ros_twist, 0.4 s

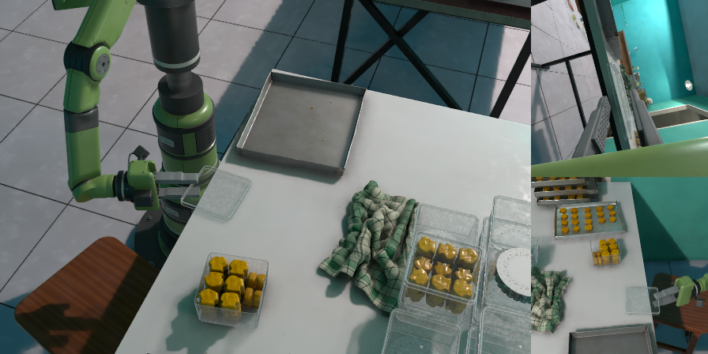R 365 -9 674, 22 97 0, 0 0 100, 32. Camera 1239 -70 1626, -66 15 -73, 23 97 0

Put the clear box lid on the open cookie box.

twist: {linear: {x: -0.001, y: 0.001, z: 0.001}, angular: {x: 0.00, y: 0.00, z: 0.00}}
gripper: {position: 0.007}
